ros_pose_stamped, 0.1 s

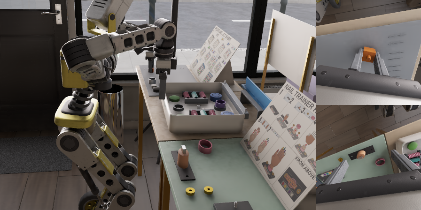R 295 -360 265, 0 0 -100, 0 100 0, 110. L 252 548 23, 0 0 -100, 23 97 0, 27. Base. Camera 260 -1531 740, 2 91 -42, 100 0 4
right_pose: {position: {x: 0.2950, y: -0.3595, z: 0.2653}, orientation: {x: 0.000, y: -1.000, z: 0.001, w: 0.000}}
right_gripper: {position: 0.1100}
left_pose: {position: {x: 0.2523, y: 0.5484, z: 0.0232}, orientation: {x: -0.114, y: -0.994, z: -0.001, w: 0.000}}
left_gripper: {position: 0.0273}
base: {forward: 0.0000, left: 0.0000, turn_left: 0.000}

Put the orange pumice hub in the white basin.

left_pose: {position: {x: 0.2531, y: 0.5462, z: 0.0288}, orientation: {x: -0.114, y: -0.994, z: -0.001, w: 0.000}}
left_gripper: {position: 0.0195}
